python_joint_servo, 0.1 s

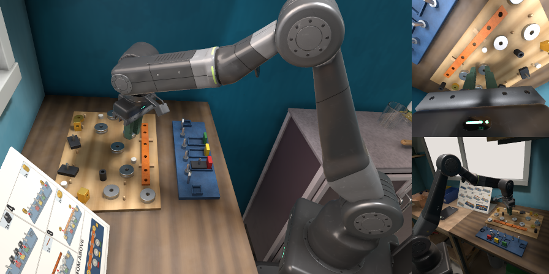R joints -7 45 67 -2 62 19, 674 8 956, 10 -2 -99, 18 98 0, 19. Torso joints 443. Base. Camera 335 555 1509, 18 -75 -64, -92 -36 17
arm.servo_j([-0.131, 0.794, 1.169, -0.037, 1.077, 0.330])
arm.gripper.move(0.019)
torso.move(0.443)
base.move(0.000, 0.000, 0.000)

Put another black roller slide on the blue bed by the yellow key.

arm.servo_j([-0.153, 0.898, 0.993, -0.069, 1.125, 0.475])
